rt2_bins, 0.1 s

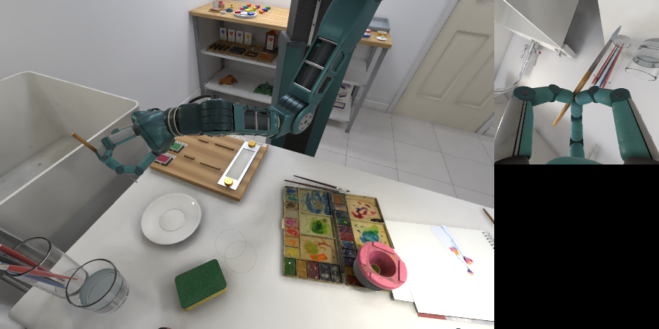R 344 -568 205, 43 -84 -31, 89 45 3, 2, tips 0 -15 136, 6 4 136, -6 3 137. Base. Camera 684 -330 539, -69 10 -72, 10 99 5

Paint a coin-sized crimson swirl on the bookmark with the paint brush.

0 105 128 125 132 131 118 255 128 128 128 128 128 128 128 128 128 128 128 128
